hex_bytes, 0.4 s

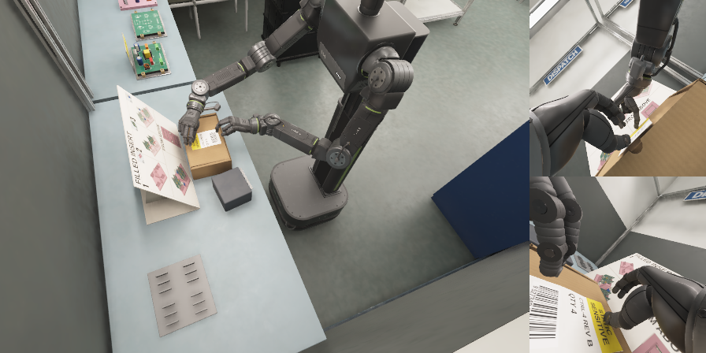R -224 874 658, -13 79 -60, -15 -62 -77, 31, tips 12 18 104, 20 62 105, 5 62 105, -8 34 55, -18 33 50. L -116 869 708, -81 53 -24, 53 84 5, 22, tips 12 -20 104, 20 -54 105, 5 -55 105, -9 -34 55, -18 -34 49. Base. Camera 1839, 6 86 51, 100 -7 0

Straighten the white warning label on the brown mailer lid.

8008008008008008006AA8057E97F68008008008008008008008008008008008006F29294D6800800800C6380080080080080080080080080080080080080680F812800800800
